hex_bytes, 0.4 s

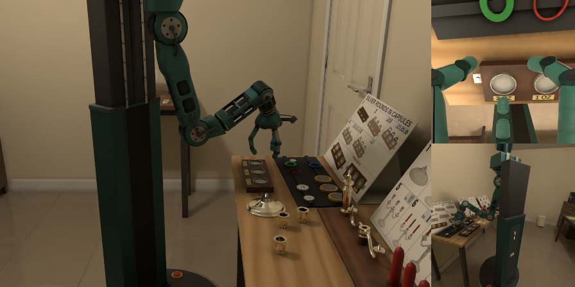R 194 528 1492, 0 100 0, -52 0 -85, 75, tips 0 -47 155, 39 23 155, -40 23 155. Base. Camera 602, 0 32 95, 100 0 0

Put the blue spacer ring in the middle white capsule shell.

8008008008008008000008006C87DD91D8A77DD6F089A7DD800800800
